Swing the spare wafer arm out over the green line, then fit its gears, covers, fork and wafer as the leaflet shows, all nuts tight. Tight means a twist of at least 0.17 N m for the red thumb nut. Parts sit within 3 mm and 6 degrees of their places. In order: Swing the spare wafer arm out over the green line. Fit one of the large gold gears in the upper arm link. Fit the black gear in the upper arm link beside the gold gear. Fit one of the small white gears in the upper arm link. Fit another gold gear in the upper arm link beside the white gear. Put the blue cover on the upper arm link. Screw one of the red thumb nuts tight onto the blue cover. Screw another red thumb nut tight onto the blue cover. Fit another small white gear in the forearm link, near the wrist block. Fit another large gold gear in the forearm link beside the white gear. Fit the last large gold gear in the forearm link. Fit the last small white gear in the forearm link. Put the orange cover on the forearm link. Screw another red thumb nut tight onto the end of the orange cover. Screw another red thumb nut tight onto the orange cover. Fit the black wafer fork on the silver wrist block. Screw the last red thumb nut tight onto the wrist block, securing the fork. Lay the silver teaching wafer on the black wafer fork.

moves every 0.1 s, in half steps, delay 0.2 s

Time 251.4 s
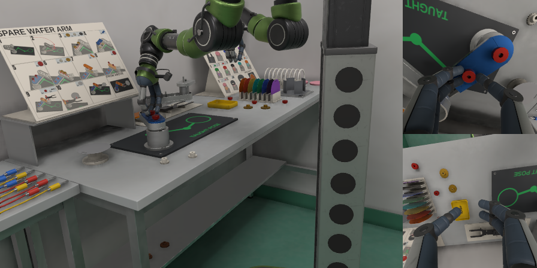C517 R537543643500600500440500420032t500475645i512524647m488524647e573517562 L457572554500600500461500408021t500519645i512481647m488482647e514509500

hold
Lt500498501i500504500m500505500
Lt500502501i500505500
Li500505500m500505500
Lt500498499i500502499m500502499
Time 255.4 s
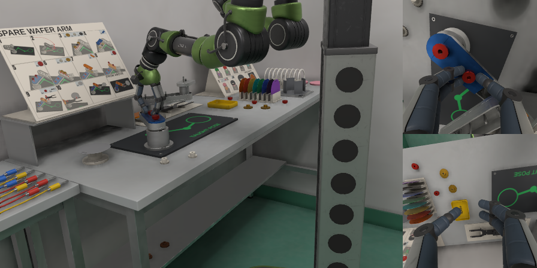C517 R538543642500600500440500420032t500475645i512524647m488524647e573517562 L457572555501600500407501537021t500520645i512482647m488482647e526516481

L500496500499370503500
L499498498499368503500m500498500
L501496497498368501500t500501500
L501498497498370501500t500501500m500499500
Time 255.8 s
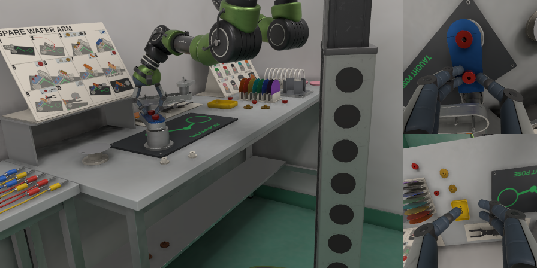C517 R538543642500600500440500420032t500475645i512524647m488524647e573517562 L457572555501600501405501469022t500520645i512480647m488481647e521514489

L503498497498376501500
L502498495498410501500m500500499
L500496496498448501500
hold
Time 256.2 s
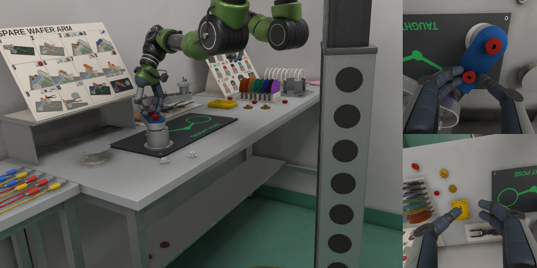C517 R538543643500600500440500420032t500475645i512524647m488524647e573517562 L457572555500600501448501415023t500520645i512480647m488480647e515510499

hold
hold
hold
Lt500496500i500504500m500503500
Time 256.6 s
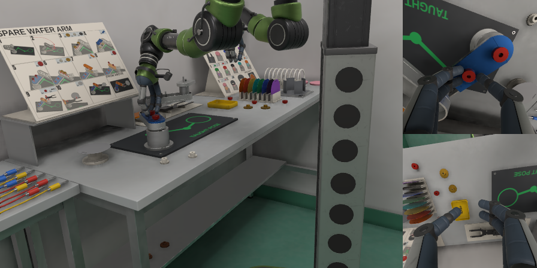C517 R538543642500600500440500420032t500475645i512524647m488524647e573517562 L457572554499600500461500408023t500521645i512480647m488480646e513509500

Li500505500m500504500
Lt500495500i500505500m500504500
Lt500501500i500500499m500504500
Lt500501500i500500499m500504500
